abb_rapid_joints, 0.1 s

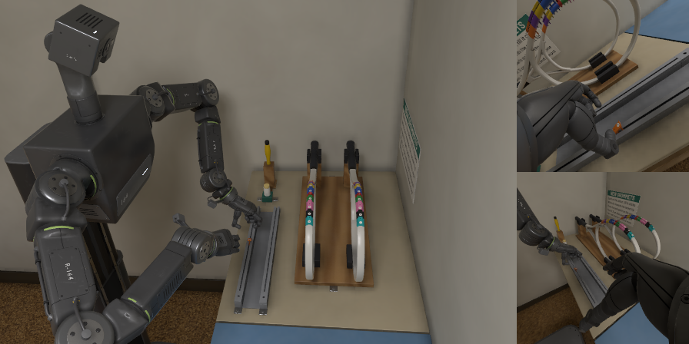R joints 52 54 -78 133 -112 43 -136, 316 -21 288, -44 41 -80, 74 67 -6, 81, tips 13 -10 103, 18 89 104, 3 90 105, -11 90 102, -24 88 86. L joints 35 74 -102 122 -24 -47 120, 318 268 93, 7 -17 -98, -99 -10 -5, 28, tips 13 -10 92, 13 -63 92, 6 -37 62, -8 -34 55, -18 -33 50. Torso joints 889. Base. Camera 683 -836 1097, -23 80 -56, 97 22 -8
T_ROB_R: MoveAbsJ [51.8,54.5,-77.9,133.2,-112.2,43.1,-135.5], vmax, fine, tool0;
T_ROB_R: g_MoveTo 80.6;
T_ROB_R: Set_thumb [12.6,-10.4,103.3];
T_ROB_R: Set_index [17.7,89.0,104.3];
T_ROB_R: Set_middle [3.3,89.6,105.3];
T_ROB_R: Set_ring [-10.5,89.9,102.2];
T_ROB_R: Set_little [-23.7,87.9,85.7];
T_ROB_L: MoveAbsJ [35.4,73.6,-102.3,121.9,-24.2,-47.2,119.6], vmax, fine, tool0;
T_ROB_L: g_MoveTo 27.8;
T_ROB_L: Set_thumb [13.2,-9.6,91.9];
T_ROB_L: Set_index [13.5,-63.0,91.6];
T_ROB_L: Set_middle [5.6,-37.0,62.2];
T_ROB_L: Set_ring [-7.9,-34.0,55.4];
T_ROB_L: Set_little [-18.2,-32.8,49.8];
Set_torso [889.5];
Set_base [0.0,0.0,0.0];

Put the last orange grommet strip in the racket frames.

T_ROB_R: Set_ring [-10.6,89.9,102.2];
T_ROB_L: MoveAbsJ [34.7,72.4,-102.2,120.2,-25.3,-47.0,120.6], vmax, fine, tool0;
T_ROB_L: g_MoveTo 19.1;
T_ROB_L: Set_thumb [13.6,-15.7,90.2];
T_ROB_L: Set_index [14.3,-59.7,91.6];
T_ROB_L: Set_ring [-7.9,-34.1,55.6];
T_ROB_L: Set_little [-18.0,-32.7,49.1];
Set_base [0.0,0.1,0.0];
